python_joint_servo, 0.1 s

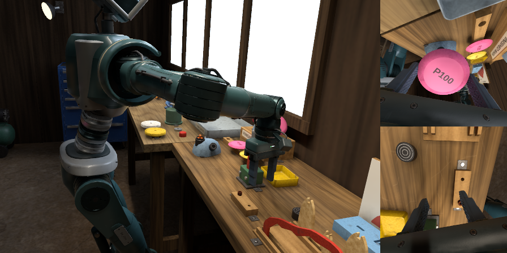R joints 96 87 -108 112 -95 78 -69, 357 -428 88, -1 -1 -100, -100 -9 1, 58. L joints 69 44 -75 81 -53 76 -108, 475 122 134, -26 -75 -61, 77 -54 34, 89. Torso joints 438. Base. Camera -176 -1015 466, 43 85 -29, 90 -44 4
right.servo_j([1.667, 1.517, -1.891, 1.963, -1.655, 1.369, -1.204])
right.gripper.move(0.058)
left.servo_j([1.197, 0.773, -1.308, 1.406, -0.930, 1.326, -1.884])
left.gripper.move(0.089)
torso.move(0.438)
base.move(0.000, 0.000, 0.000)

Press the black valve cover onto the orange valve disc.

right.servo_j([1.639, 1.455, -1.877, 1.740, -1.609, 1.345, -1.216])
left.servo_j([1.197, 0.772, -1.308, 1.406, -0.929, 1.327, -1.884])
left.gripper.move(0.079)
